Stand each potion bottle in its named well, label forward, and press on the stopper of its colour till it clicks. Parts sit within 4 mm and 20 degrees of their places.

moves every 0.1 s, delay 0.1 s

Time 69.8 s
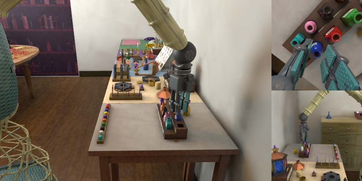C523 R545596434500600500587500549029e463454410

R502482505499504500500
R505484511499505500500
R512491521500506500500
R518497530500508500500
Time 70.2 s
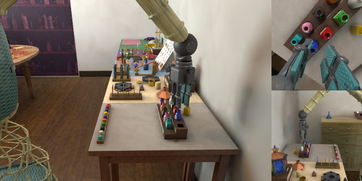C523 R547589437500600500590500543029e461451413

R523504540500508500500
R525509546500507500500
R524514542500507500500e513534525
R520517534500506499500
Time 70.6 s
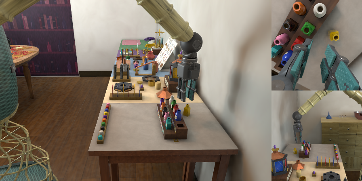C523 R557592454499600499594501533029e464461424

R514519524501504499500
R508518515
R503511507500501500500
hold
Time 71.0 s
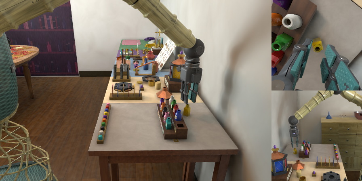C523 R562599463499600500596501528029e469473431

hold
hold
R500506498
R500512498
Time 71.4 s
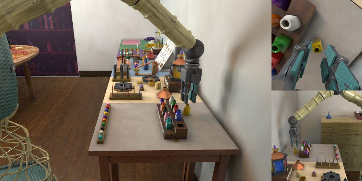C523 R562600464499600499596501527029e469474432

R500514499
R500510500
R500505501
hold
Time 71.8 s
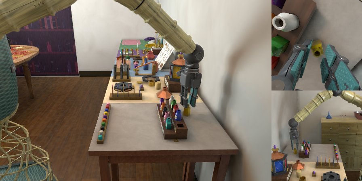C523 R562605463499600499596501527029e470477432

hold
hold
R499499500500500499471
hold
R500499500500500500500
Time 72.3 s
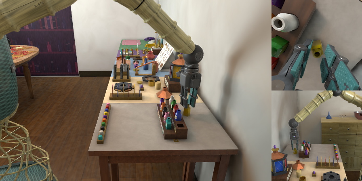C523 R562605463500600499596500527021e470477432

hold
hold
hold
R499496500
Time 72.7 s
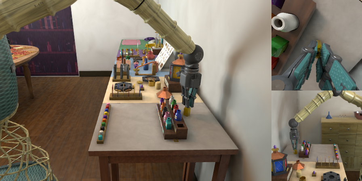C523 R562605463500600499596500527010e470477432

R499490499
R498483496500498500500
R497478491500493500500
R494476484500485500500
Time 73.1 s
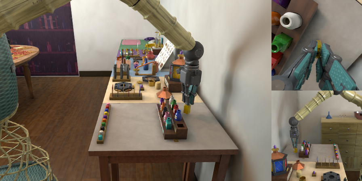C523 R562600462500600499595500530010e469474431

R491475479500475501500
R489474474500466501500
R488474470500460501500e497472454
R487475468500457501500e497475450
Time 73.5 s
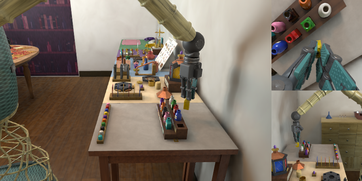C523 R558589452500600500575500566010e467463421

R487477469500456501500e496478450
R488480470500456501500e496483450
R488484469500456501500e496487449
R487490469500456501500e497492449
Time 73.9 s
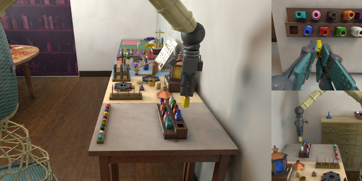C523 R552580439500600500518500598010e465453399

R488495469500456500500e498496450
R489502472500456500500e500503453
R490508477500456501500e503509457
R493514483499459501500e506514465
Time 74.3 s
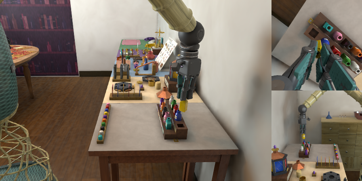C523 R547579426500600501453500588010e464451377

R495519490500463501500
R497521495500471500500
R499519498500481500500
R499514500500490500500
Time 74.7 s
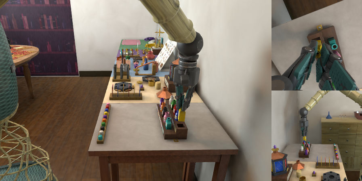C523 R546587422499600500416499555010e467458365

R500506500500496500500
hold
hold
hold
hold
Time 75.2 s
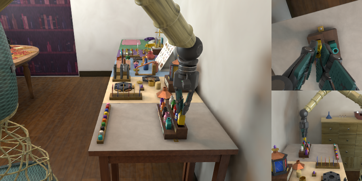C523 R546589422499600500413499550010e469460364

R500503502500498500500
R500506502500496500500
R500510501500496500500
R500511501
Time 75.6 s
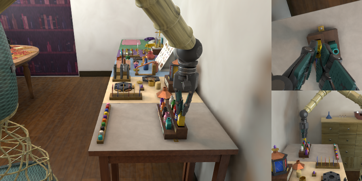C523 R546592422499600500411499547010e469461364

R500511500
R500509500
R500505500
hold
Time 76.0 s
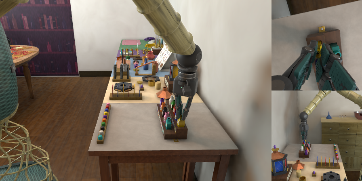C523 R546596422499600500411499546010e471464365

hold
R499501501500500500519
hold
hold
hold
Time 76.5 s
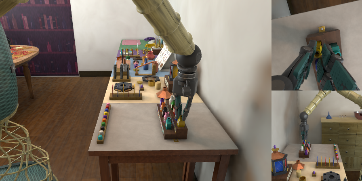C523 R546596422499600500411499546022e471464365

R500499500
hold
R500495500
R500488500500499500500
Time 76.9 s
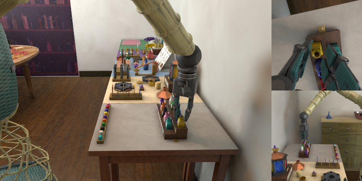C523 R546596422499600500411499546029e471464365

R497483500500497500500
R491485499500495500500
R481491498500493500500
R469498496500491500500e488487486
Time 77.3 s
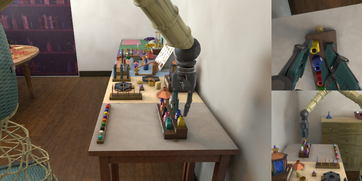C523 R543590422500600500409499541029e469461363

R455503495500491500500e485484484
R444507493500491500500e483481485
R438509492500491500500e482480488
R435511492500491500500e482480492
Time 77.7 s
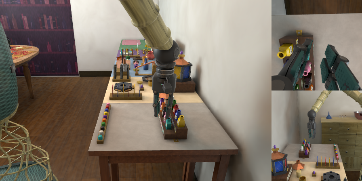C523 R523592419500600500404500528029e462453357

R434513491499491501500e484481497
R434514492499490501500e485482503
R435515492500490500500e487483508
R435515492500491500500e488483515
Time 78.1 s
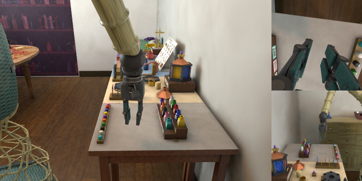C523 R494598416501600500401501513029e455445357

R441513493500492501500e491484523
R451513494500493501500e494488528
R464512496500494501500e497492528
R477510497499496501500e500497524
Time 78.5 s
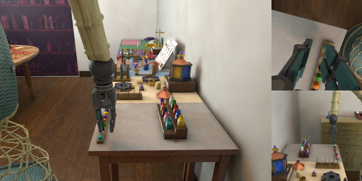C523 R470604413501600501400501502029e450437367

R488507498499498501500e502499514
R495503500500499500500e502501504
Re501501499
hold
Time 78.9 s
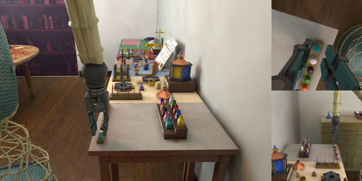C523 R465607412501600500400501498029e450436375

R500500500
R500504500
R500511500
R500514500
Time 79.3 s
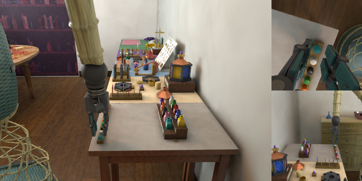C523 R465608412501600500400501499029e451436375

R500513500
R499509500
R499504500
hold
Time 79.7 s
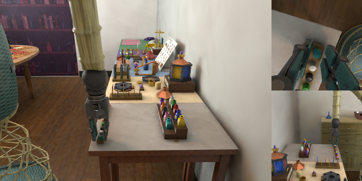C523 R465613412500600500400500499029e454439385

hold
hold
R500500500500500500471
hold
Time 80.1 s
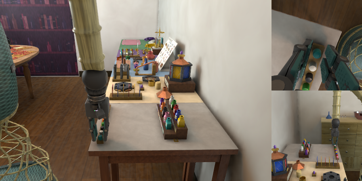C523 R465613412500600500400500499029e454439385

hold
hold
hold
hold
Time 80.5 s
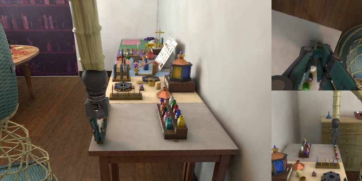C523 R465613412500600500400500499012e454439385

R500495500
R500487500
R503480501500499500500
R507479502500497500500
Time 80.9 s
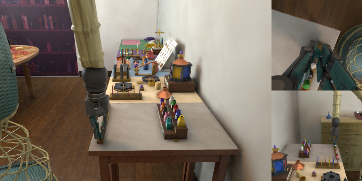C523 R465609412500600500400500498012e452437381

R516482504500495501500
R526485507500492501500
R538488509500488500500
R547490511500486500500
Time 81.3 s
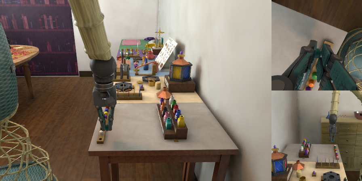C523 R474602414500600500401500488012e450438362

R553491513500485500500e516526474
R556493513500485500500e518527481
R556493513500485499500e518526489
R556493514500484499500
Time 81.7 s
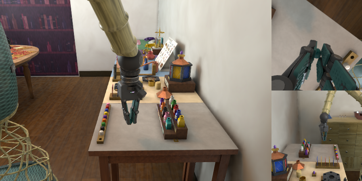C523 R498598420499600500406499467012e457449351

R556494513500484499500
R555496513501485499500
R550496512501486499500
R542496511500487499500e514521506
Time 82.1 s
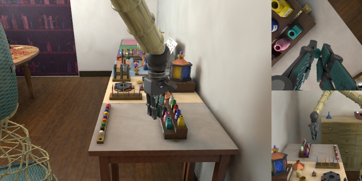C523 R522595425499600500416499446012e465461350

R531497508500490499500
R520498505500493499500
R510498503500496499500
R503499502
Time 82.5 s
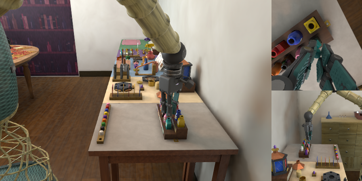C523 R534594427499600500424500435012e470468352

hold
hold
R500502501
R500505501
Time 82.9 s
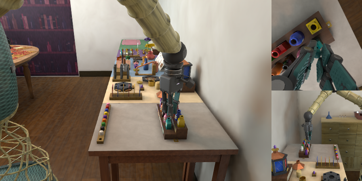C523 R534594428500600500424500435012e470468353

R500508501
R500509501
R500510501
R499510500
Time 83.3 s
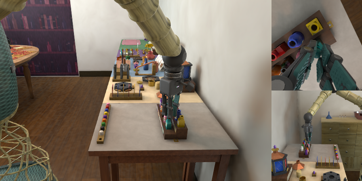C523 R535598428500600500424500435012e471469354

R499506500
hold
hold
R500509500
R500511500
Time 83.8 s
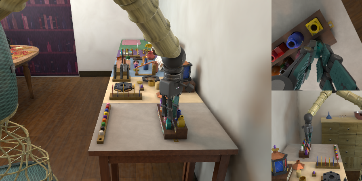C523 R534598428500600500424500435012e472470355

hold
hold
R500514500
R500517500
hold
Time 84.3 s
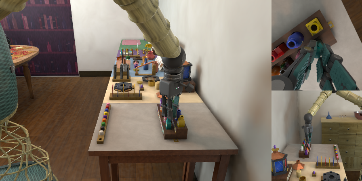C523 R534598428500600500424500435012e472470355

hold
hold
R500509501
R500502501
R500501501
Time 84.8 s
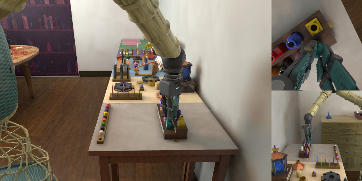C523 R534599428500600499424500435012e472470355

R499501500
hold
hold
R500501500500500500516
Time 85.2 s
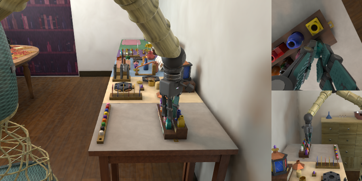C523 R534599428500600500424500435012e472470355

hold
hold
hold
R500497500
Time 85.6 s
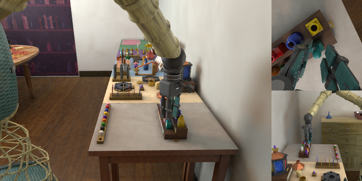C523 R534599428500600500424500435028e472470355

R499489500500501500500e497497494
R499482500500503500500
R495481500500506500500
R489485500500509500500
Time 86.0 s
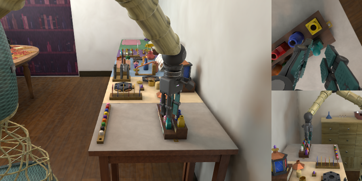C523 R534595428500600500423500436028e470468353

R478491498500511500500
R467498496500513500500
R456504495500513500500e486481496
R449508494500513500500e485480497
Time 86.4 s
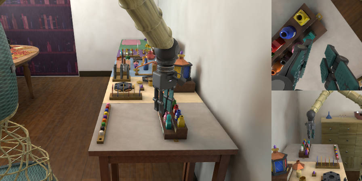C523 R525591427500600500414500449028e465460352

R445510493500513501500e485478501
R443511493500513501500e486478507
R443513494500513500500e486478513
R443514494500513500500e487478520
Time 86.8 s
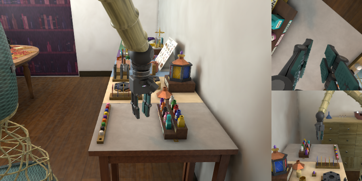C523 R502595424500600500406501467028e459451353

R444514493500513501500e488478526
R447513493500513501500e489479533
R454513495499512501500e491482537
R462512496499510501500e493487539
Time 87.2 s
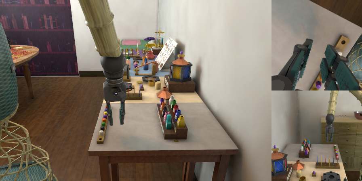C523 R478602421501600501401501487028e453440365

R474511497500507500500e497492532
R485508498500504500500e500496523
R493505500e501500511
Re501501502
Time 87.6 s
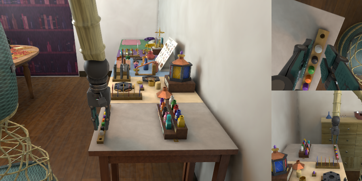C523 R465606420501600500400501498028e451436380

R500500500
hold
R500500501
R500499501
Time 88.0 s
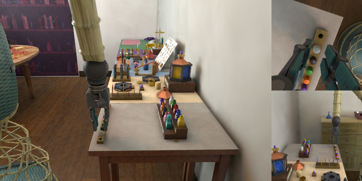C523 R465607420500600500400500498028e451436381

R500503500
R500511500
R500515501
R500514501
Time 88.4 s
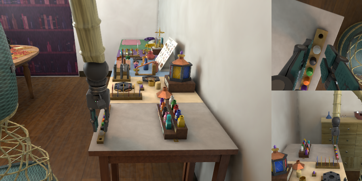C523 R465609420500600500400500498028e452437384

R500509500
hold
hold
hold
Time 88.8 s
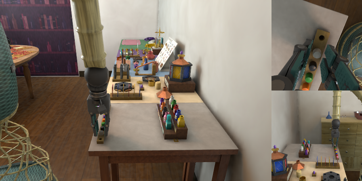C523 R465613420500600500400500498028e454439390

R500500500500500500472
hold
hold
hold
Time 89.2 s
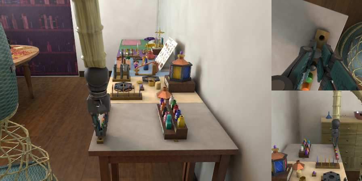C523 R465613420500600500400500498013e454439390

R500495500
R500487500
R502481502
R506479505
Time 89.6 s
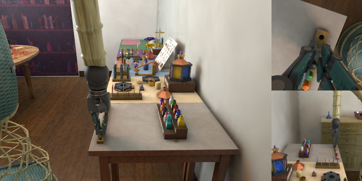C523 R465611420500600500400500498012e453438387

R515481510
R526482517
R537485524
R547487529e515518485
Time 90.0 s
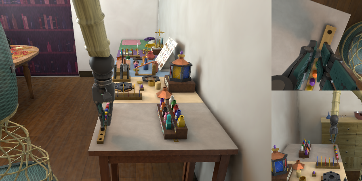C523 R472602424500600500400500498012e452437374

R552488533e518521492
R554488534
R555489535
R555490536
